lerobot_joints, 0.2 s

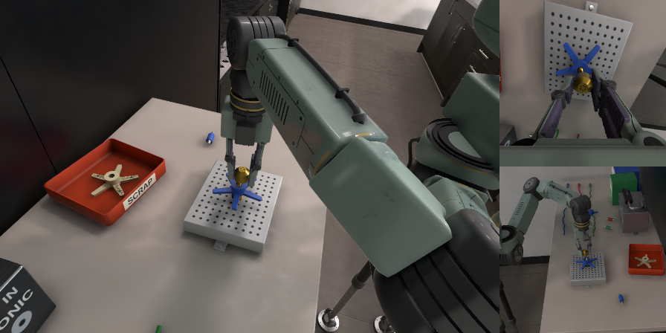R joints -61 113 67 123 -122 -95 -156, 573 -50 119, 0 0 -100, -100 5 0, 28. Torso joints 606. Base. Camera 583 367 511, -4 -74 -67, -100 -3 9
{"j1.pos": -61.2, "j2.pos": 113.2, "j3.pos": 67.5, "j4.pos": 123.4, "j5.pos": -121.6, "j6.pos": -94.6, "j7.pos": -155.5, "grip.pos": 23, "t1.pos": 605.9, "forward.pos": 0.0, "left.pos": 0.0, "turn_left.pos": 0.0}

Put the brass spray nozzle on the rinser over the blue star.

{"j1.pos": -59.4, "j2.pos": 112.9, "j3.pos": 68.9, "j4.pos": 123.3, "j5.pos": -120.4, "j6.pos": -93.6, "j7.pos": -155.5, "grip.pos": 0, "t1.pos": 606.0, "forward.pos": -0.2, "left.pos": 0.1, "turn_left.pos": 0.0}
